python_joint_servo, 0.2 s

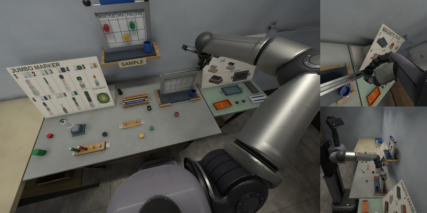R joints 137 47 33 90 -98 -70 91, 561 -342 1008, -1 0 -100, 56 -83 0, 28, tips 13 19 104, 19 60 105, 5 60 105, -8 36 47. Torso joints 752. Base. Head -12 59. Camera 117 -15 1409, 51 -10 -86, -20 -98 0
arm.servo_j([2.384, 0.828, 0.575, 1.572, -1.709, -1.223, 1.586])
arm.gripper.move(0.028)
arm.move_thumb(0.013, 0.019, 0.104)
arm.move_index(0.019, 0.060, 0.105)
arm.move_middle(0.005, 0.060, 0.105)
arm.move_ring(-0.008, 0.036, 0.047)
torso.move(0.752)
base.move(0.000, 0.000, 0.000)
head.move(-0.206, 1.028)

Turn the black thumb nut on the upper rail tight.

arm.servo_j([2.459, 1.039, 0.579, 1.651, -1.697, -0.935, 0.962])
arm.gripper.move(0.027)
arm.move_thumb(0.013, 0.020, 0.104)
